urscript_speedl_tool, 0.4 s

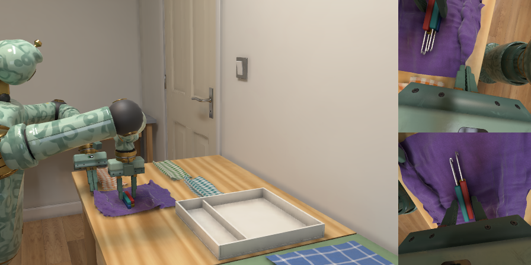R -240 491 1311, -1 100 0, 92 1 38, 32. L -368 494 1382, 17 89 -41, -92 0 -39, 2. Base. Camera 521, 0 21 98, 100 1 0

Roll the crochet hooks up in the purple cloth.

speedl(in_tool([0.001, 0.002, -0.030, 0.00, 0.00, 0.00]), a=5) # right
rq_move(180) # right
speedl(in_tool([0.000, 0.000, 0.000, 0.00, 0.00, 0.00]), a=5) # left
rq_move(245) # left
set_base([0.000, 0.000, 0.000])
